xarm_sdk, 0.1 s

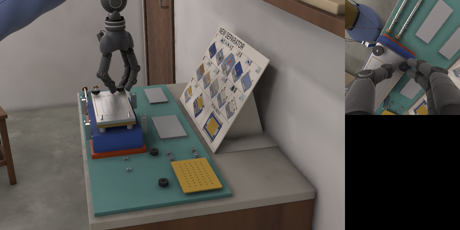R 650 119 134, -1 0 -100, 84 54 -1, 23, tips 0 -23 176, 15 22 178, -15 23 178. Base. Camera 577 -1286 650, 15 90 -41, 98 -18 -2
arm.set_servo_cartesian([649.5, 118.9, 133.6, -179.5, -0.2, 122.5])
arm.set_gripper_position(127)
arm.move_thumb(0.0, -23.1, 176.3)
arm.move_index(15.2, 21.6, 178.1)
arm.move_middle(-15.2, 22.6, 178.0)
base.move(0.0, 0.0, 0.0)

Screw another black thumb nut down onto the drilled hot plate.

arm.set_servo_cartesian([649.5, 118.9, 134.2, -179.9, 0.0, 130.0])
arm.set_gripper_position(134)
arm.move_thumb(0.0, -23.0, 176.2)
arm.move_index(15.2, 22.6, 178.1)
arm.move_middle(-15.2, 23.1, 178.0)
